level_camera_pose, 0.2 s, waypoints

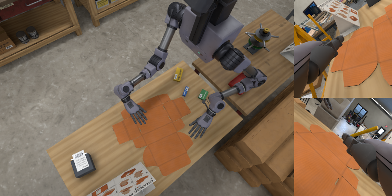R -8 1291 487, 20 95 -23, 62 -31 -72, 28, tips 56 104 75, 30 140 101, 5 154 102, -20 145 97, -44 120 89. L 410 1283 402, -14 97 -17, 62 22 75, 28, tips 55 -104 75, 30 -140 101, 5 -153 102, -20 -144 98, -44 -119 89. Base. Camera 2190, 4 90 43, 100 -5 0
R498823372520595477562469428028t500500500i500500500m500500500r500500500l500500500 L602821350486597483562522575028t500500500i500500500m500500500r500500500l500500500 B500500500

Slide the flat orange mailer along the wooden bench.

R498828372520595477562469428029t500500501i501502496l500502497 L602825350486597483562522575028i501498496l500498497
